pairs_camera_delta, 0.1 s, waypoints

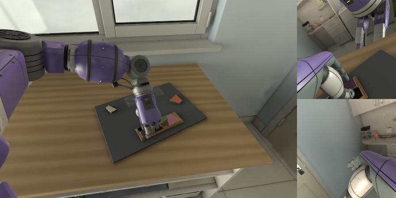R 472 94 -81, 67 16 72, 54 57 -63, 96, tips 15 -12 123, 21 106 124, 4 106 125, -13 107 122. L -9 115 500, 0 76 65, -39 -60 70, 13, tips 15 -26 125, 16 -64 126, 6 -45 67, -10 -41 60. Base. Head 35 42. Camera 452, 0 -74 -67

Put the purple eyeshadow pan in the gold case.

R: position x=+0 y=+0 z=-1 rotation rx=-0.1 ry=+0.0 rz=+0.0 | L: position x=+0 y=-9 z=-8 grip=+5 thumb thumb_x=+0 thumb_y=+6 thumb_z=+0 index index_x=+0 index_y=-6 index_z=+0 middle middle_x=+0 middle_y=+0 middle_z=+1 ring ring_x=+0 ring_y=+0 ring_z=+1 | base forward=+0 left=+0 turn_left=+0.0 | head pan=-0.2 tilt=+0.0
